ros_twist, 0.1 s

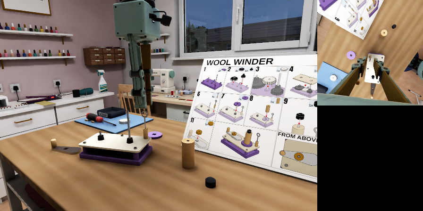R 678 28 164, 0 0 -100, -98 -19 0, 30. Base. Camera 208 -296 270, 84 49 -22, 50 -87 -4

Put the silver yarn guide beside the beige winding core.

twist: {linear: {x: -0.003, y: -0.001, z: -0.113}, angular: {x: 0.00, y: 0.00, z: 0.00}}
gripper: {position: 0.030}
cmd_vel: {linear: {x: 0.000, y: 0.000}, angular: {z: 0.00}}
